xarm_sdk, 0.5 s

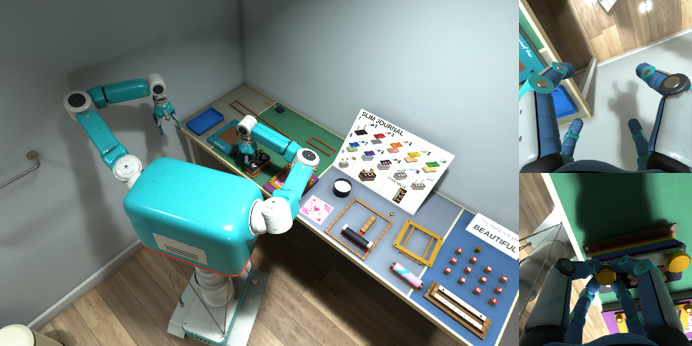R 440 -30 66, 0 0 -100, 12 -99 0, 20, tips 0 -17 122, 17 0 122, 0 17 122, -17 0 123. L 404 344 208, -1 0 -100, -100 0 1, 93, tips 0 53 123, 53 0 124, 0 -53 123, -54 0 123. Base. Camera -486 -414 1194, 60 21 -77, 33 -94 -1
right.set_servo_cartesian([440.1, -30.5, 66.1, 179.9, 0.3, 6.9])
right.set_gripper_position(136)
right.move_thumb(0.0, -16.5, 122.3)
right.move_index(16.6, 0.0, 122.4)
right.move_middle(0.0, 17.1, 122.2)
right.move_ring(-17.0, 0.0, 122.7)
left.set_servo_cartesian([404.2, 343.6, 208.3, 179.7, 0.0, -90.0])
left.set_gripper_position(627)
left.move_thumb(0.0, 53.3, 123.1)
left.move_index(53.3, 0.0, 123.5)
left.move_middle(0.0, -53.2, 123.3)
left.move_ring(-53.7, 0.0, 123.5)
base.move(0.0, 0.0, 0.0)

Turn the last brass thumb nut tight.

right.set_servo_cartesian([440.0, -30.7, 64.7, 179.9, 0.2, 5.3])
right.set_gripper_position(216)
right.move_thumb(0.0, -22.8, 122.8)
right.move_index(22.7, 0.0, 122.3)
right.move_middle(0.0, 23.0, 123.0)
right.move_ring(-23.1, 0.0, 122.6)
left.set_servo_cartesian([404.1, 343.5, 208.2, 179.7, 0.1, -90.0])
left.set_gripper_position(626)
left.move_thumb(0.0, 53.8, 123.2)
left.move_index(53.8, 0.0, 123.5)
left.move_middle(0.0, -52.9, 123.3)
